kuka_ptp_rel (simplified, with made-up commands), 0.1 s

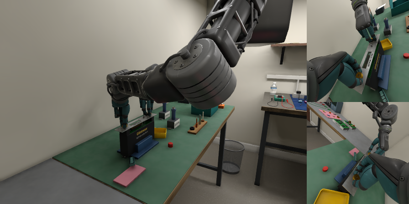R joints 32 35 -63 102 64 -56 -36, 406 -28 152, 0 -1 -100, 8 100 -1, 14, tips 16 31 124, 25 60 126, 6 60 125, -10 43 56. L joints 19 46 -46 105 58 -51 -22, 456 154 152, 0 1 -100, -52 85 1, 14, tips 14 -31 124, 24 -61 125, 6 -60 125, -10 -43 56. Torso joints 624. Base. Camera 125 817 432, 28 -93 -24, -96 -29 -1

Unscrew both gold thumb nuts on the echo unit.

R: PTP_REL {A1 2.80, A2 -2.34, A3 -1.33, A4 -4.12, A5 5.31, A6 -5.36, A7 -11.07}
R: GRIP(0.0)
L: PTP_REL {A1 -3.78, A2 -2.38, A3 3.07, A4 2.34, A5 -10.01, A6 -2.95, A7 11.79}
L: GRIP(0.3)
SET_torso({t1 -1.0})
